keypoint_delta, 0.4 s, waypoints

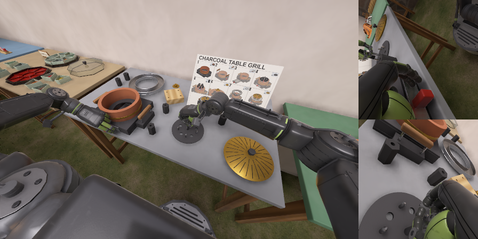R 35 466 385, -5 100 3, -78 -6 63, 0, tips 19 40 104, 19 51 106, 7 45 63, -10 43 57, -22 42 52. L -372 486 383, 17 94 31, -88 1 47, 70, tips 16 -4 125, 24 -89 126, 7 -90 125, -10 -40 66, -22 -39 59. Base. Head 23 48. Camera 516, 0 74 67, 100 0 0

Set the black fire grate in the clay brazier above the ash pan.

R501502501499500500499500500t499499501i500501501m500500499r499501498l500501498 L498501494504499498496500503t497500499i500500500m498500500r500500500l500500500 B500500500 E499500
